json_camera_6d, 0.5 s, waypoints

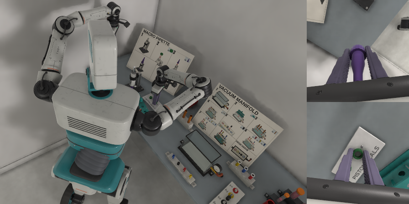R 14 -4 1542, -16 66 74, -46 61 -65, 24. L -255 -330 1467, -16 65 74, -14 73 -67, 37. Base. Camera 1154, 16 -66 -74
{"right": {"position": [0.014, -0.004, 1.542], "rotation": [0.872, 0.445, -0.203, -0.461, 0.608, -0.647], "gripper": 0.024}, "left": {"position": [-0.255, -0.330, 1.467], "rotation": [0.977, 0.214, 0.024, -0.142, 0.726, -0.673], "gripper": 0.037}, "base": [0.000, 0.000, 0.000]}

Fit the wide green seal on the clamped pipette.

{"right": {"position": [0.016, -0.043, 1.507], "rotation": [0.928, 0.356, -0.108, -0.333, 0.665, -0.668], "gripper": 0.018}, "left": {"position": [-0.256, -0.330, 1.467], "rotation": [0.977, 0.214, 0.024, -0.142, 0.726, -0.673], "gripper": 0.000}, "base": [-0.001, 0.000, 0.000]}
